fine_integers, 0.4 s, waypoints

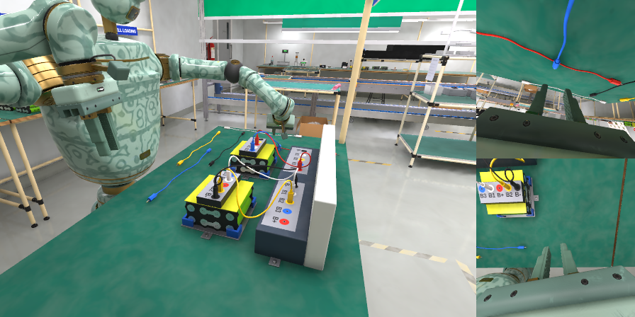R 370 -347 249, 15 3 -99, 19 -98 0, 21. L 581 382 79, -13 69 -71, -98 -17 1, 32. Base. Camera 752 -695 431, -29 86 -41, 95 32 1
37032,-34741,24930,-31039,-3030,-2401,2051,58116,38230,7932,-19368,16318,8049,3157,0,0,0

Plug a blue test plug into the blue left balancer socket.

37027,-34755,24926,-31038,-3030,-2400,2051,58372,39050,6743,-19259,16348,7992,3157,-1,-2,0
